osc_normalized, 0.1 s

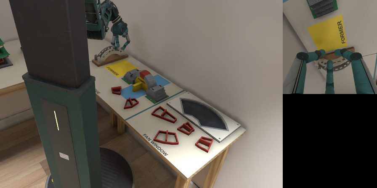R 496 49 139, 5 2 -100, -22 98 1, 31, tips 0 -24 152, 20 12 152, -21 12 153. Base. Camera -688 -501 759, 76 25 -60, 35 -93 6

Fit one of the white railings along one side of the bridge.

[0.083, 0.133, -0.001, -0.042, -0.026, 0.097, 0.59, 0.000, 0.000, 0.000, 0.000, 0.000, 0.000, 0.000, 0.000, 0.000, 0.000, 0.000, 0.000]
